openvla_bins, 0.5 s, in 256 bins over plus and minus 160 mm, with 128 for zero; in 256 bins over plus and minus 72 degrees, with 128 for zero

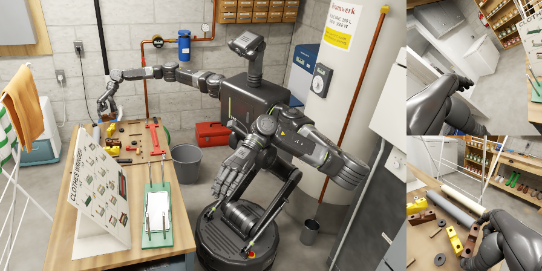R -521 -114 1607, 21 96 17, -84 27 -47, 48, tips 15 4 125, 15 90 126, 7 45 63, -10 42 56, -22 42 51. L 67 159 887, -25 93 28, 58 -8 81, 96, tips 15 12 123, 21 -106 124, 4 -106 125, -13 -107 122, -28 -104 102. Base. Camera 881, 3 -84 -54

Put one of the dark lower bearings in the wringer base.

170 147 66 128 130 129 88 128 128 128 128 128 128 128 128 128 128 128 128 128 128 128 128 128 128 128 128 128 255 128 128 128 128 128 128 128 128 128 128 128 128 128 128 128 128 128 128
